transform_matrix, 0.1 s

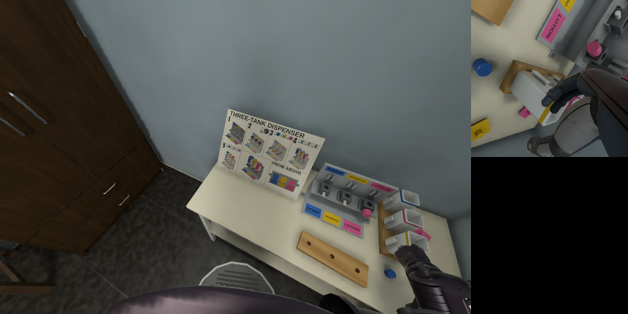R 234 -517 156, -2 -88 -48, 86 23 -46, 39, tips 13 14 105, 20 65 105, 5 65 105, -8 34 55, -18 33 50. Base. Head 7 52. Camera 124 5 730, 61 7 -79, 12 -99 0
matrix: -0.518 0.855 -0.022 0.234 0.423 0.233 -0.876 -0.517 -0.744 -0.463 -0.482 0.156; gripper: 0.039; thumb: 0.013 0.014 0.105; index: 0.020 0.065 0.105; middle: 0.005 0.065 0.105; ring: -0.008 0.034 0.055; little: -0.018 0.033 0.050
base: 0.000 0.000 0.000
head: 0.117 0.910

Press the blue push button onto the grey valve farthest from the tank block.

matrix: -0.520 0.839 -0.162 0.216 0.561 0.192 -0.805 -0.524 -0.644 -0.509 -0.571 0.155
